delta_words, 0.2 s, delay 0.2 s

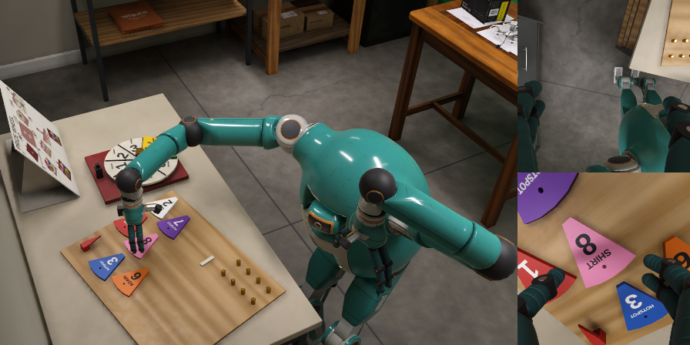R -333 1358 1216, 0 100 1, 14 1 -99, 85, tips 0 -52 145, 12 51 147, -12 51 147. L 254 1015 843, 0 100 0, -62 0 79, 126, tips 0 75 145, 12 -74 147, -12 -74 147. Base. Camera 1426, 2 67 75, 100 -3 0

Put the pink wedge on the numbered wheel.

R down 5 ccw 2 open 1t500500500i500500500m500500500 L away 1
